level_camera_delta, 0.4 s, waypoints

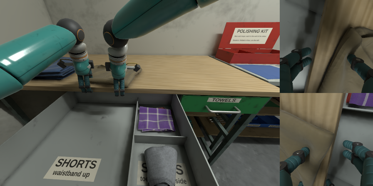R -96 231 414, -13 92 37, 13 38 -91, 70, tips 0 -45 146, 12 42 147, -12 43 147. L -249 231 437, -15 94 31, -15 -33 93, 76, tips 0 53 146, 12 -39 147, -12 -39 147. Base. Head 0 33. Camera 1056, 0 54 84, 100 0 0

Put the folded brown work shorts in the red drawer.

R505501497501500500498t500503500i500501500m500500500 L499500487506501500493t500488500i500496500m500496500 B500500500
